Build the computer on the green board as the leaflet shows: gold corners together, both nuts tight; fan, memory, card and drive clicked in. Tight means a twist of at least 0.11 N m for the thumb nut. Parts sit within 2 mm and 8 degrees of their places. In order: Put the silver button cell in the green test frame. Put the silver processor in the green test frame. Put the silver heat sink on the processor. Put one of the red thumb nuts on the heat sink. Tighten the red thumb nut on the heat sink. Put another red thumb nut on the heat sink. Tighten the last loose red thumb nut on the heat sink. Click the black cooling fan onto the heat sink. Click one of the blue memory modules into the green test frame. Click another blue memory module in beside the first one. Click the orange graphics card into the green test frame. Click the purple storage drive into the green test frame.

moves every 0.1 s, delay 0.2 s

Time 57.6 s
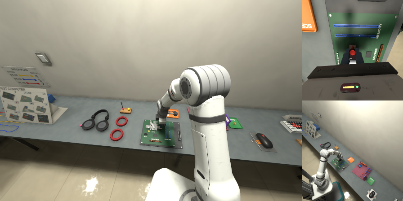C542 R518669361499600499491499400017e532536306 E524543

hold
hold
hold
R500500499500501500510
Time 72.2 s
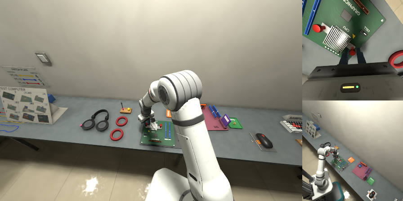C542 R491668364500600499421499439024e518541307 E524543

R500499500500462500500
R500499500501444500500
R500500500501437500500
R500500500500436500500
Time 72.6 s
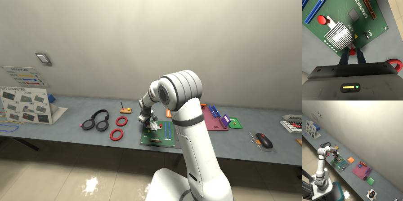C542 R491668364500600499454499411024e517541307 E524543

R500500500500436500500
R500500500500436500500
R500500500500435500500
R500500500500435500500
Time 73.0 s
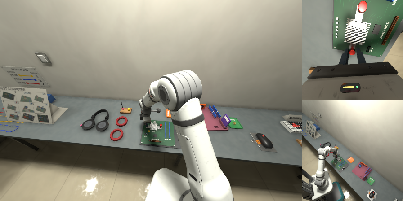C542 R491668364500600499530499404024e518541307 E524543

R500500500500436501500
R500499500500436501500
R500499500501436500500
R500500500501435500500
